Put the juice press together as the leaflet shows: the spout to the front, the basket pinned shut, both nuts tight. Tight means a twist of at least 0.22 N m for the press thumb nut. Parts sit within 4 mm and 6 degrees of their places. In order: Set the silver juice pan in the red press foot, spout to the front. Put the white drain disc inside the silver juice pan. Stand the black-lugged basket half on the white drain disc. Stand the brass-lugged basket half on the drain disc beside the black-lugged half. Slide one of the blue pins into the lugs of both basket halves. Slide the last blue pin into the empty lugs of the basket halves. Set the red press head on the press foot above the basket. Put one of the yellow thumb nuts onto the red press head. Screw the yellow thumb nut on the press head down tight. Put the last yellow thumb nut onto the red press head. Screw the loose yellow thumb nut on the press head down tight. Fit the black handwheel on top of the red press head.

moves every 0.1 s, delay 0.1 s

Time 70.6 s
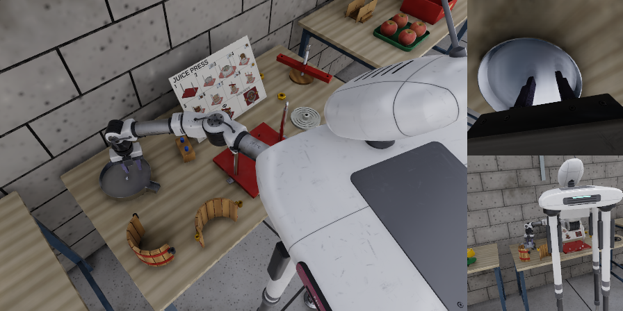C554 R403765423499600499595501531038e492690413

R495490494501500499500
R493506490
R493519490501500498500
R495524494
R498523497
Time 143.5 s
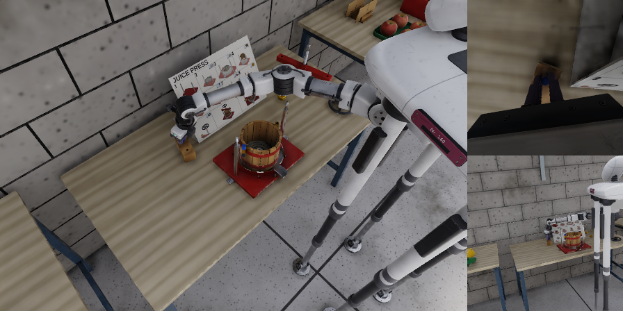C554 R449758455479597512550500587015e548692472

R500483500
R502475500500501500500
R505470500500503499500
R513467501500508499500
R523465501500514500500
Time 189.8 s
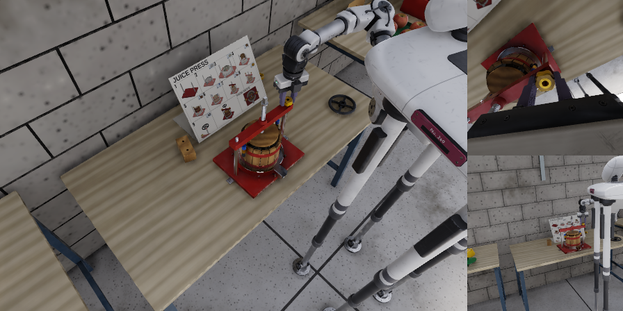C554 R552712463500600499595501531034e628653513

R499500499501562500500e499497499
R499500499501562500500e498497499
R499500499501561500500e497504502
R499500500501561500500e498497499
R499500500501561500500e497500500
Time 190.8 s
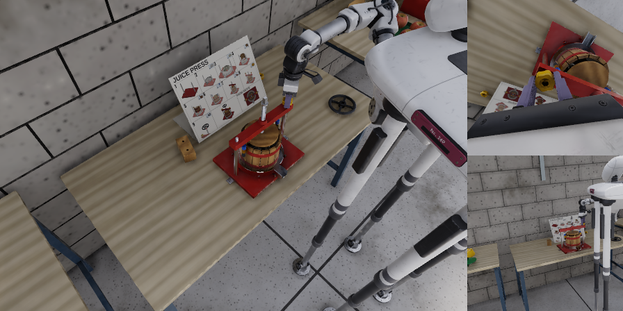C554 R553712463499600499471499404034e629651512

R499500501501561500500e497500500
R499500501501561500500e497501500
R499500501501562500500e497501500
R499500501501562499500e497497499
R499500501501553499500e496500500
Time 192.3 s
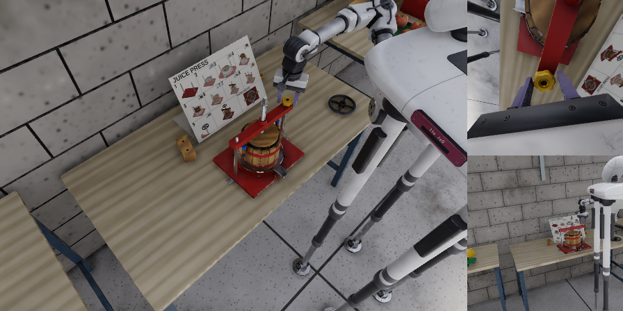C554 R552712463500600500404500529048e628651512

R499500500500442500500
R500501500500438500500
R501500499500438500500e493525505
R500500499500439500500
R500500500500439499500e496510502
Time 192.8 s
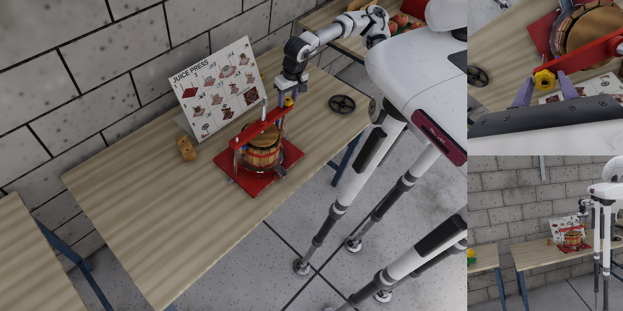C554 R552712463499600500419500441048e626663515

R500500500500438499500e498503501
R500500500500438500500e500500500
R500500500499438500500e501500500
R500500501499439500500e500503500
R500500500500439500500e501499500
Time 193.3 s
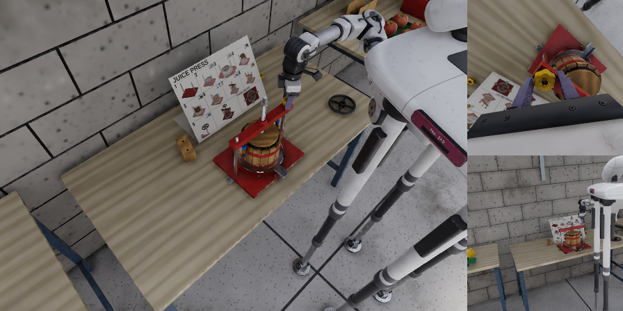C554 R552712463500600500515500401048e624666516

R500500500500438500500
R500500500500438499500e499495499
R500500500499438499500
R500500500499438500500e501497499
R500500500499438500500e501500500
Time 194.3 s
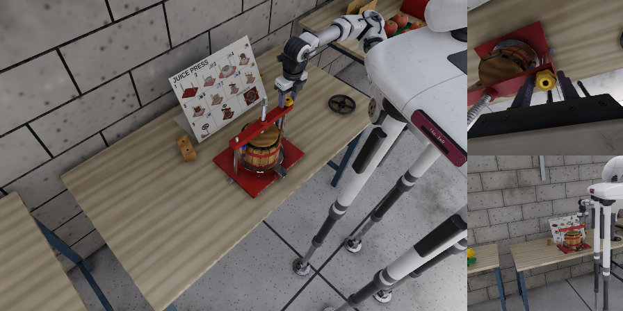C554 R552712463500600500572500569048e624667516

R500500500500439499500e501496500
R500500500499440500500e501500500
R500500500500458500500
R500500500500481500500
hold
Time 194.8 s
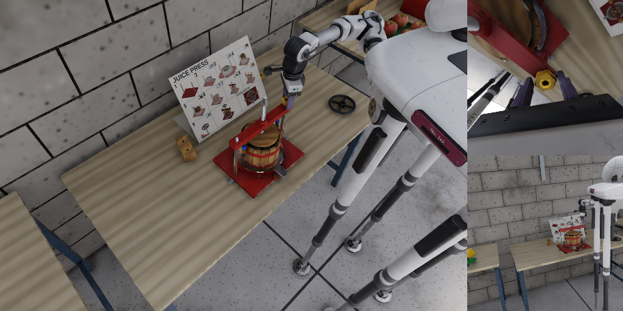C554 R552712463500600500481500598048e624667516

hold
R500500500500500500460
R500500500500500500460
R500500500500500500460
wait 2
R500500500500500500465
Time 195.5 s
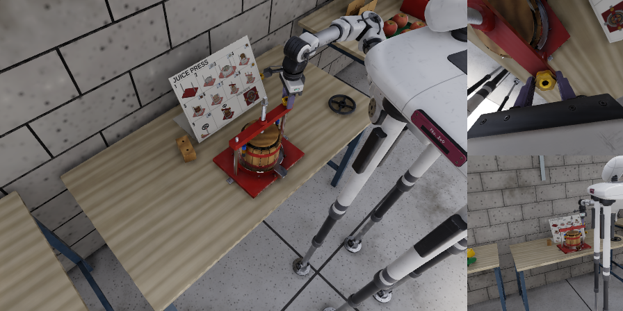C554 R552712463500600500478500597035e624667516

R500500500500502500500
R500500500500520500500
R500500500500543500500
R500500500500557500500
R500500500500561500500
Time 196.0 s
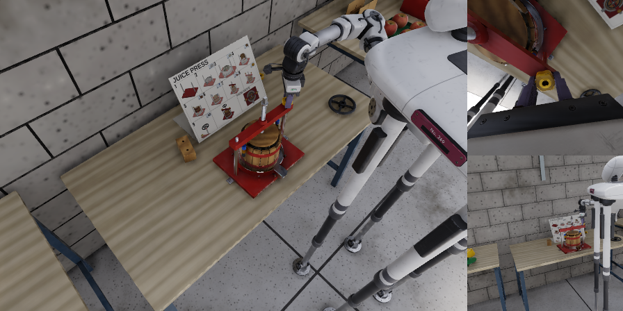C554 R552712463500600500516500599034e626662515

R500500500501562500500
R500500500501562500500e507471492
R500500500501562500500e505474492
R500500500501562500500e502488496
R500500500501561500500e499494497
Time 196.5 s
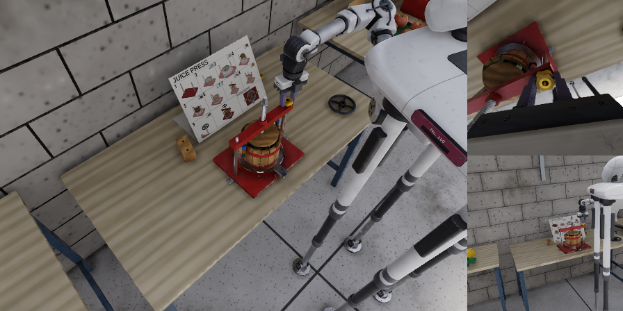C554 R552712463500600499591500541034e628652512

R499500500501561500500e499500500
R499500499501562500500e498496498
R499500500501562500500e497499499
R499500500501562499500e496500500
R499500500501561499500e496500500
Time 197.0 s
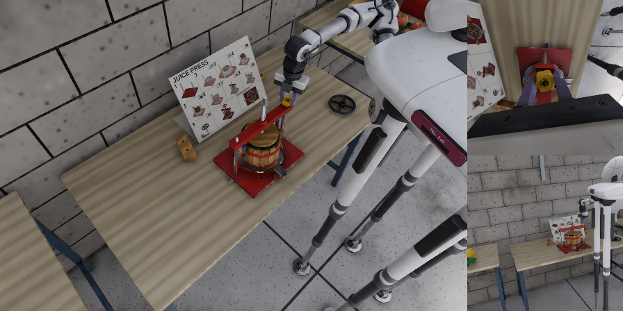C554 R553712463499600499579500438034e629651512

R499500500501561499500e496499500
R499500500501562500500e496497498
R499500500501562500500e496502500
R499500500501562500500e498498499
R499500500501562500500e498502501
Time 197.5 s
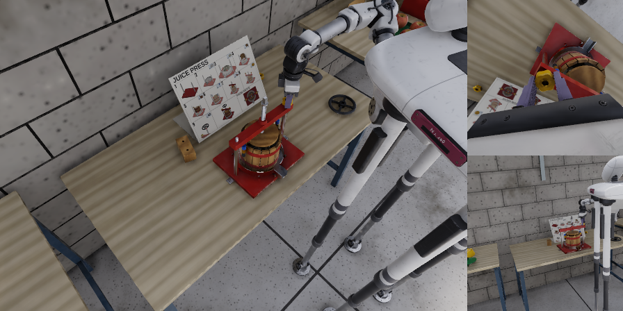C554 R553712463499600499482499402034e629651512

R499500500501562500500e498495498
R499500501501561499500e497500500
R499500501501561499500e498496499
R499500501501562499500e497502501
R499500501501561499500e498494498
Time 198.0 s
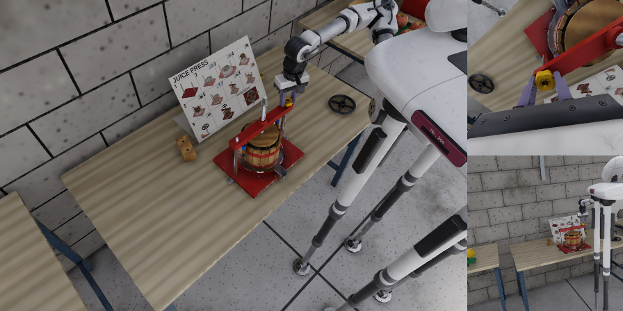C554 R553712463499600499405499470034e629651512

R499500501501542499500
R499500501501519499500
hold
hold
R500500500500500500500
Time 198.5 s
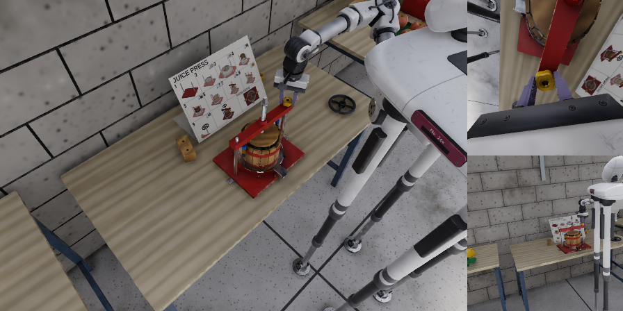C554 R552712463499600499405499530034e629649511

hold
hold
hold
R500500500500500500514
hold
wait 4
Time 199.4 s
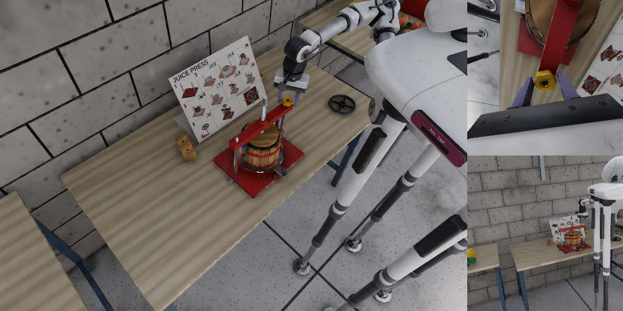C554 R552712463499600499405499530048e629649511

R500500500500499500500
R500500500500484499500
R499500501501461499500
R499500501500444500500
R500500500500439500500e494528509
R500500500500439500500
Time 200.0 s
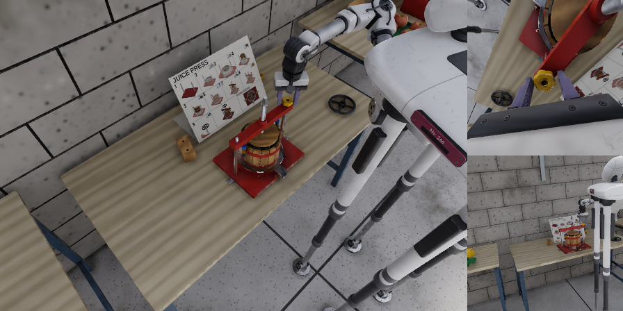C554 R552712463500600500401500485048e628654513

R500501500500438500500
R500500500500438499500
R500500499500438499500
R500500500500439500500e497509501
R500500500499439500500
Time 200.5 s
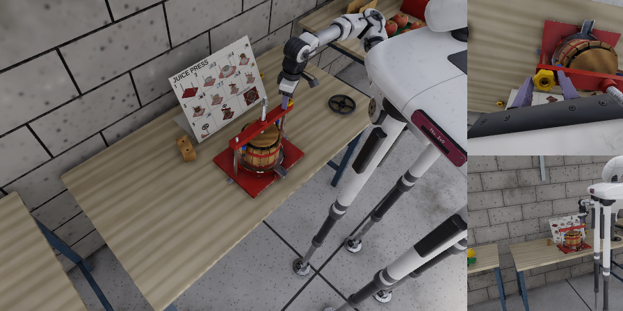C554 R552712463500600500468500405048e624666516

R500500500499438500500e502496499
R500500500499438500500
R500500500500438500500e501495499
R500500500500438500500e498499499
R500500500500439500500e499501500
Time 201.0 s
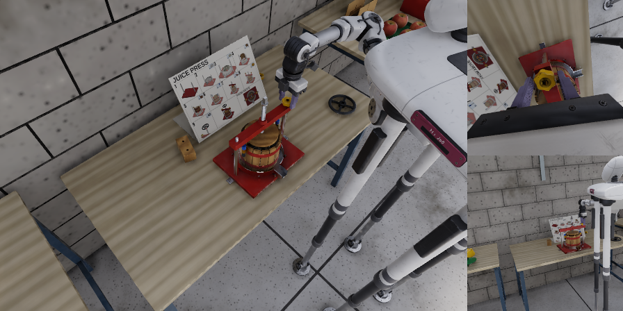C554 R552712463500600500569500428048e624667516

R500500500500439500500e500500500
R500500500500438500500
R500500500500438499500e501496500
R500500500499438499500
R500500500500439499500e501496500
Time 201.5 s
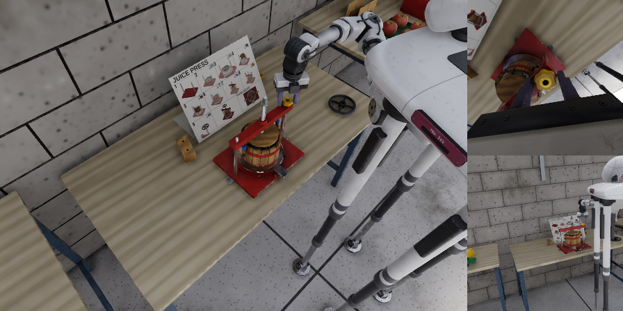C554 R552712463500600500596500528048e624667516

R500500500499439500500e501500500
R500500500500438500500e501495499
R500500500500438500500e501499500
R500500500500438500500
R500500500500454499500
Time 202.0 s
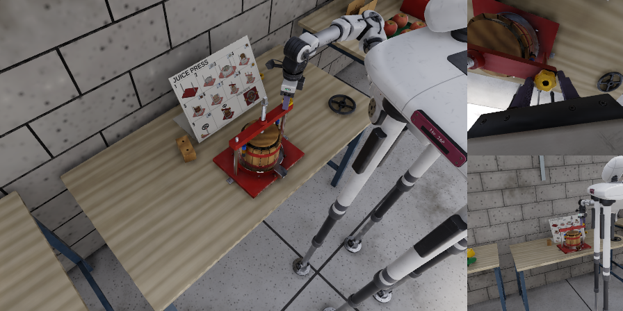C554 R552712463500600500520500598048e624667516

R500501500500477500500
R500500500500494500500
hold
R500500500500500500460
R500500500500500500460
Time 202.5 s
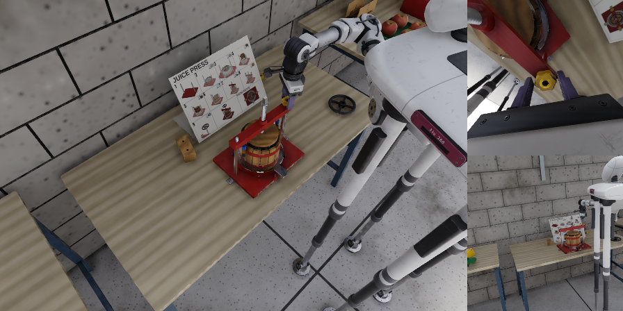C554 R552712463499600500477500597048e623670516

R500500500500500500460
hold
hold
R500500500500500500463
hold
R500500500500516500500
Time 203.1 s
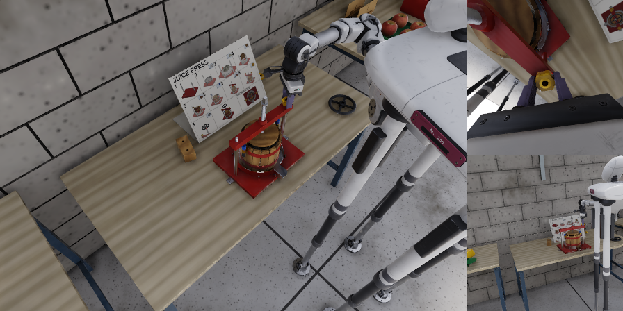C554 R552712463500600500477500597034e623670516

R500500500500539500500
R500500500500556500500
R500500500500561500500
R500500500500562500500e506472493
R500500500501562500500
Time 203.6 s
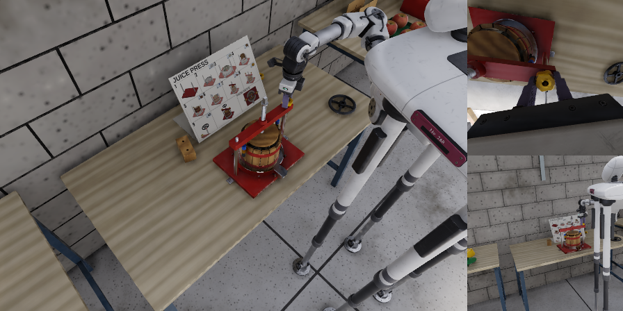C554 R552712463500600500553500585034e625663515

R500500499501563500500
R500500499501562500500
R500500499501562500500e502488496
R499500499501562500500e501495499
R499500499501562500500e498502501
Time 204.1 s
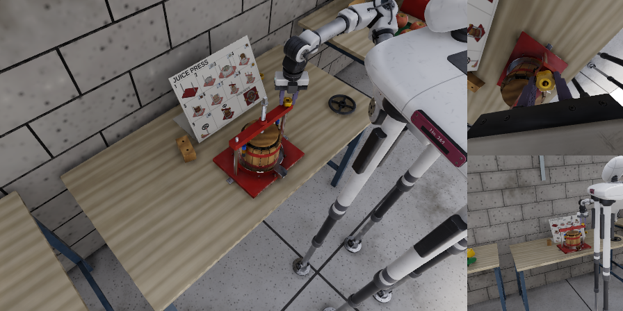C554 R553712463500600499600500491034e629651512

R499500499501562500500e498496499
R499500499501562500500e497500500
R499500499501562500500e498502501
R498500500501562500500e498502501
R498500500501562500500e497499500
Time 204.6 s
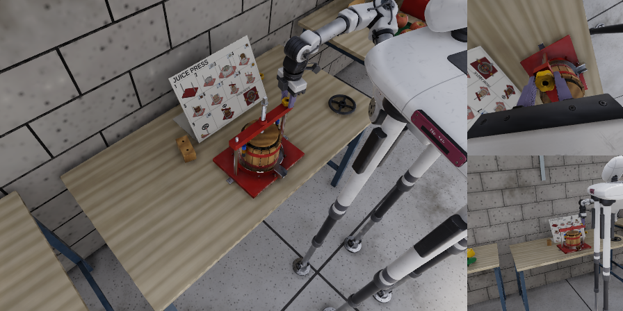C554 R553712463500600499538500407034e629652512

R498500500501562500500e497497499
R498500500501562500500e497503501
R498500500501553500500e497502501
R498500500501539500500
R498500501501526500500
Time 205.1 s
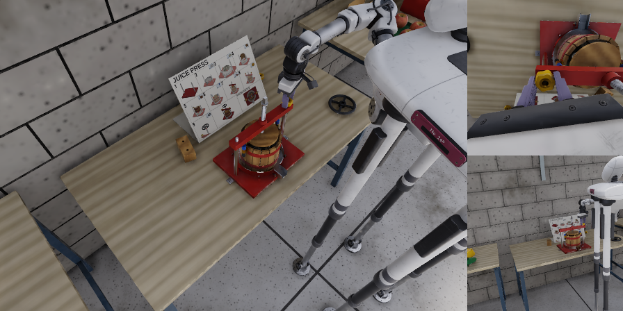C554 R553712463500600499441499419034e629652512

R498500501501519500500
R499500501501515500500e499501500
R499500501501513500500e495511503
R499500501501510500500e495513504
hold
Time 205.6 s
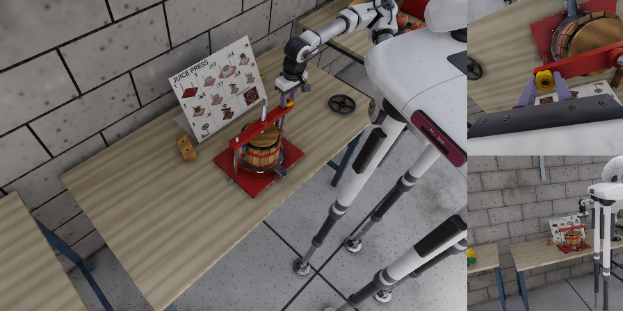C554 R553712463500600499420499440034e629651512

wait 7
R499500501501501500520
hold
hold
hold
hold
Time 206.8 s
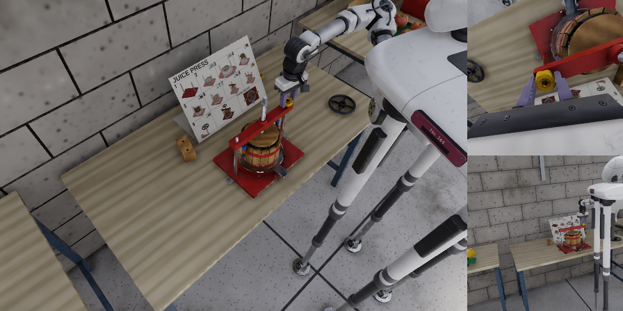C554 R552712463499600500418499442043e628653512

R500500500500500500500
R500499500
R500496500
R500491500
R500483501500499500500
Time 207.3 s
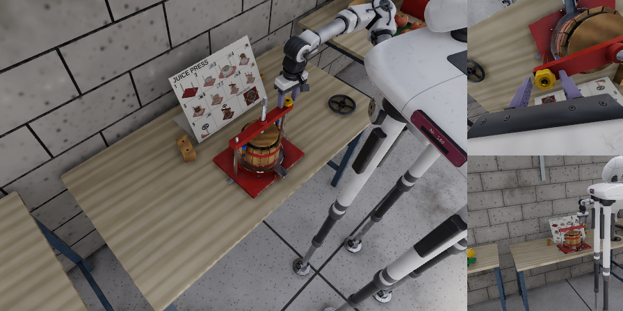C554 R552711463500600500418500442054e628653512

R499477504500498500500
R498474513500496500500
R496475525500494500500
R494482540500491499500
R492489552500489499500e509513504
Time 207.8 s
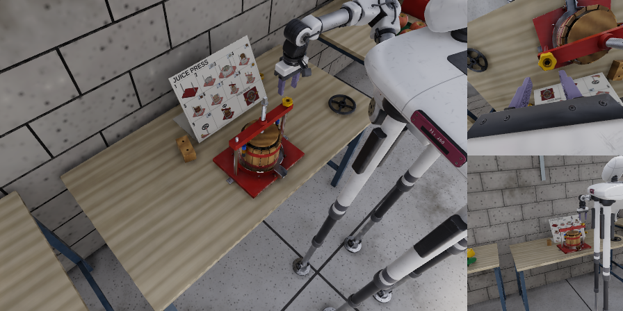C554 R551699470499600500422499437054e631650511

R491495561500488500500e507518505
R490499565500488500500
R490501567500488500500
R490501568500488500500e499497499
R490500568501488500500e494494499
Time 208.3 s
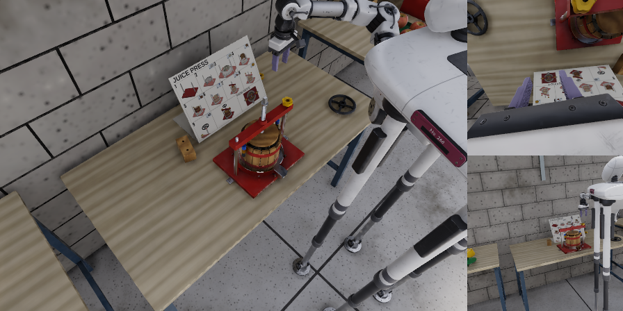C554 R546698502500600499437499422054e633657513

R490499569501488500500e488499501
R489500568501487500500
R489501568501487500500
R489500567501487500500
R490501566501488500500
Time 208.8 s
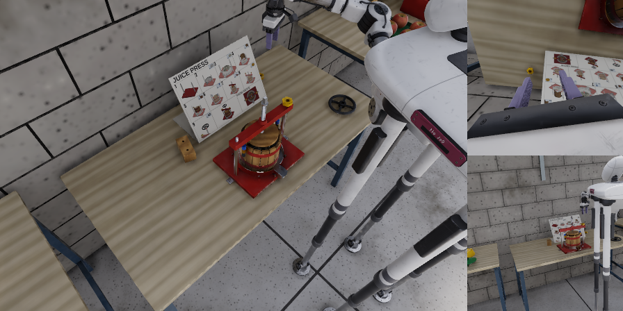C554 R541697537501600499456499410054e627658514

R490505562501488500500
R491513555501488501500
R493526542502487501500
R495540529502487500500
R497554516501487500500
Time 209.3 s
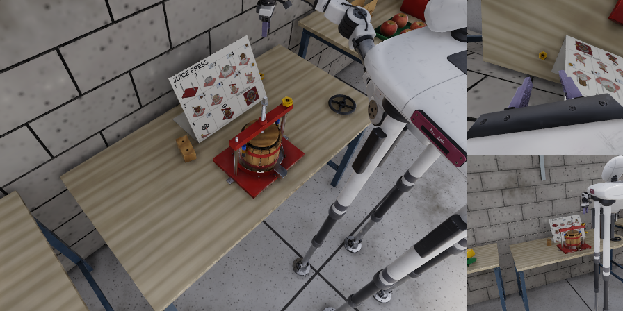C554 R536707565500600500479500402054e609664514

R498563507501488500500
R500568502501488500500
R500567500501488500500
R500562500500489500500
R500555500500492500500
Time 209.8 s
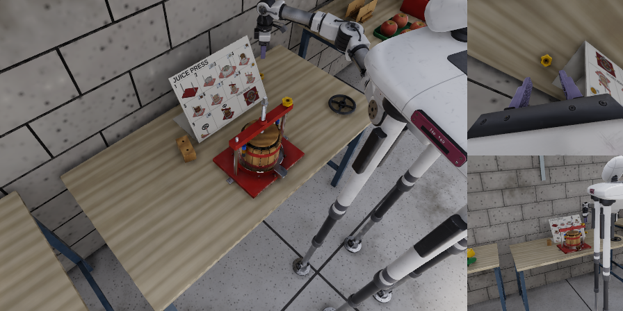C554 R536737566501600501498501400054e610677516

R500543500500494500500
R500532500
R500519501
R500510500
R499504500
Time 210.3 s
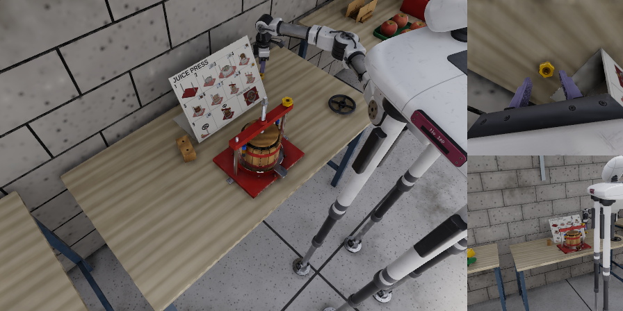C554 R536755567501600500505500400054e610687515

hold
R500500500500499500500
hold
hold
R499504500
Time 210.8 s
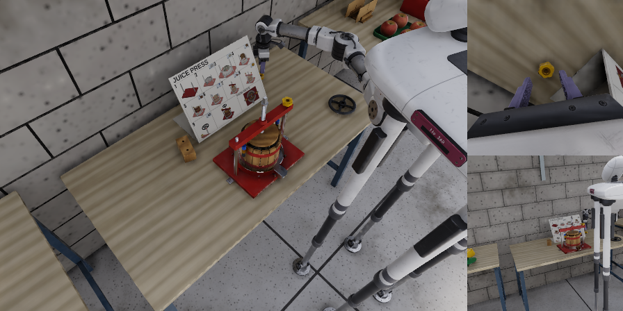C554 R536755567501600500506500400054e610688515

R499510499
R498518499500499501500
R498523499500498501500
R499525499
R499524499
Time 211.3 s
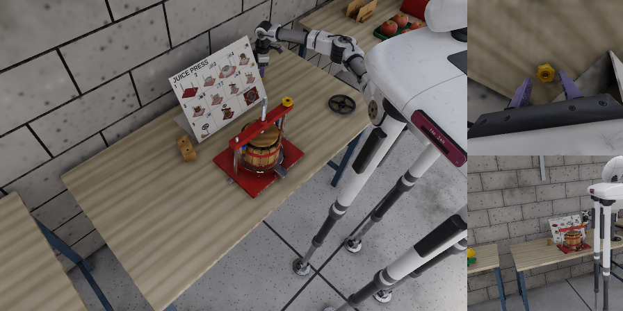C554 R535763566500600500508500400054e609691515

R500517501
R500511500
R500505500
hold
hold
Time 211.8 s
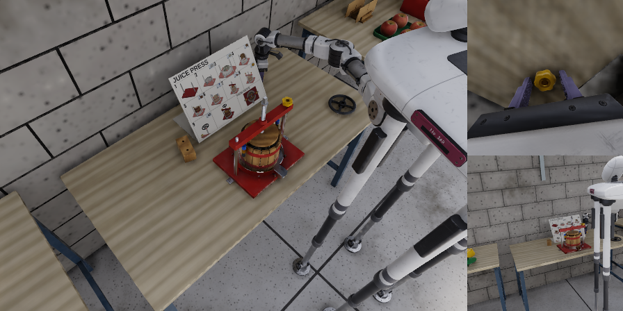C554 R535770566500600500508500400054e607695514

hold
R500499500500500500460
R500500500500500500460
R500500500500500500460
hold
R500500500500500500460
R500500500500500500465
hold
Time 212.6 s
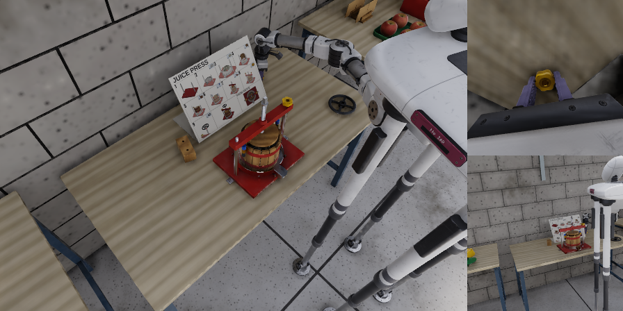C554 R535770566500600500508500400034e607695514

hold
R500497500
R500494500
R502485500
R504475499500502500500
R508462498500505500500
R512452496500507500500
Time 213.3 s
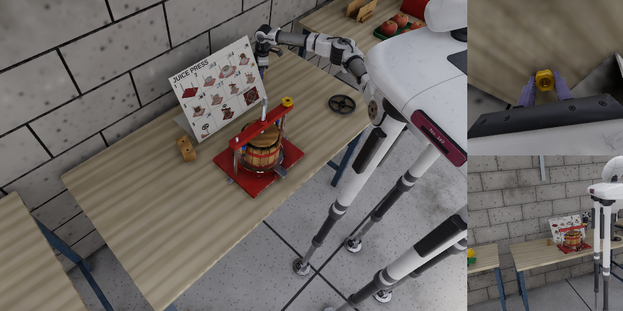C554 R536764566500600501507501400034e610692515

R517442495499510500500
R521437493499512500500e528473503
R523435493499513500500e527470501
R523434493500513500500e526469499
R523433493500513499500
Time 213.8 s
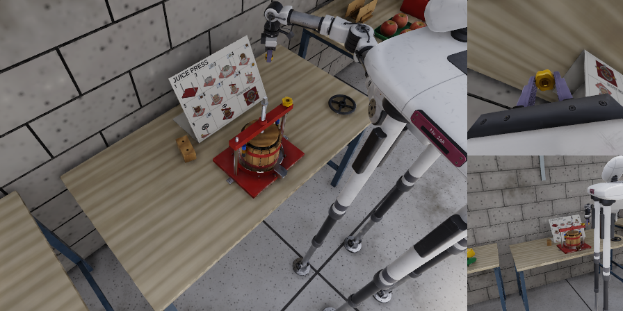C554 R545735563499600500489500401034e623678517

R523433493499513499500
R521438491499511500500
R517443488
R509455480500497500500
R500468472499487500500
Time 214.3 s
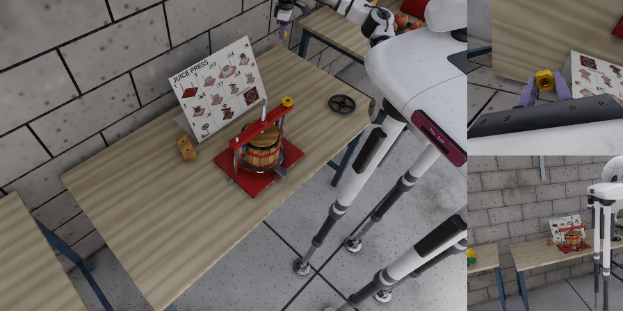C554 R556703559499600501471500404034e633662515

R492481466499477499500e505485495
R486490460499469500500e502484495
R482495456500465500500
R482497455499463500500
R481497455499463500500
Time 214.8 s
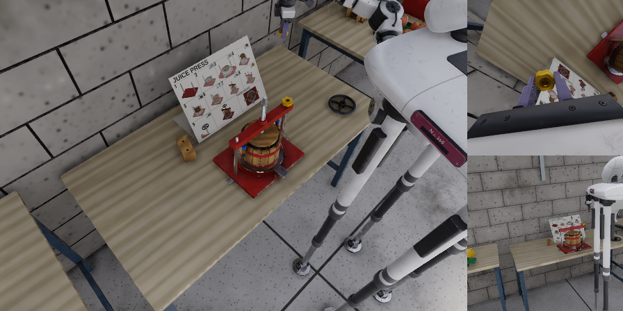C554 R552693541500600501512501401034e635654512

R481498455499464500500
R481498455499464500500
R482497455499463500500
R481497455499463500500
R481498455500464500500e483491498
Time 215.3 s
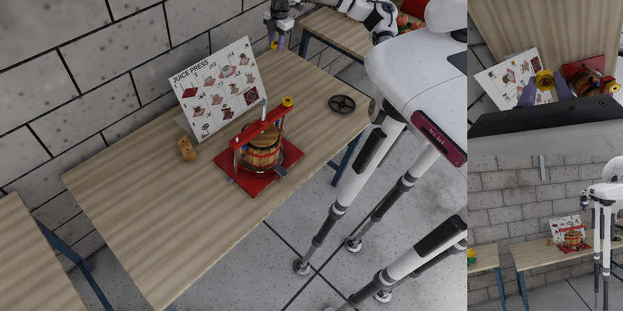C554 R542691517500600500570500429034e630655513

R481500455500464500500e482489497
R482500455500464500500e479494498
R481501455499464500500
R481502455499464500500
R481502454499463500500
